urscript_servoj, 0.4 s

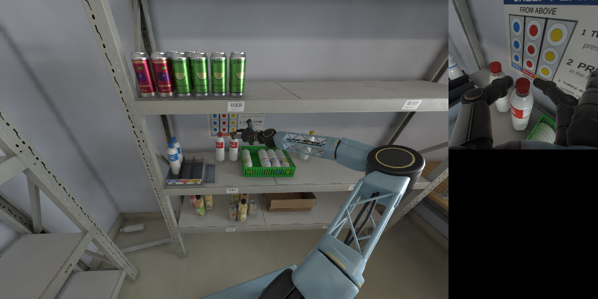R joints 73 64 80 104 -1 -1 25, 900 -142 1162, 87 41 -25, 43 -90 0, 40, tips 0 -32 176, 30 124 157, 0 31 178, -30 124 157. Torso joints 480. Base. Head -15 34. Camera 25 179 1650, 80 -22 -56, -27 -96 0
servoj([1.2668, 1.1156, 1.3978, 1.8151, -0.0217, -0.0121, 0.4339])
rq_move(188)
set_thumb([0.000, -0.032, 0.176])
set_index([0.030, 0.124, 0.157])
set_middle([0.000, 0.031, 0.178])
set_ring([-0.030, 0.124, 0.157])
set_torso([0.480])
set_base([0.000, 0.000, 0.0000])
set_head([-0.2700, 0.5945])

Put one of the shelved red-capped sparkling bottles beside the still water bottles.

servoj([1.2632, 1.1700, 1.4050, 1.8225, -0.0452, -0.0393, 0.4100])
rq_move(189)
set_ring([-0.030, 0.125, 0.157])
set_base([0.000, 0.000, 0.0002])
